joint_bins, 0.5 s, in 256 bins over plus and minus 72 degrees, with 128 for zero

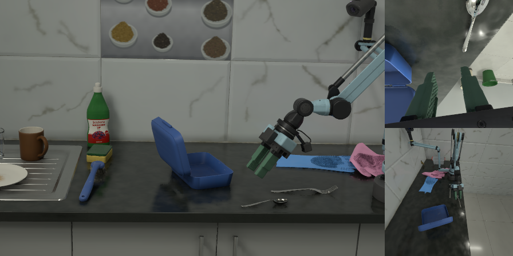R joints -2 10 138 7 55 -24, 434 36 956, 57 12 -81, -37 92 -13, 36. Camera 727 1696 1565, -6 -96 -28, -100 6 3

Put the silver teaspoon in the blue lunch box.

121 129 141 122 127 154 98
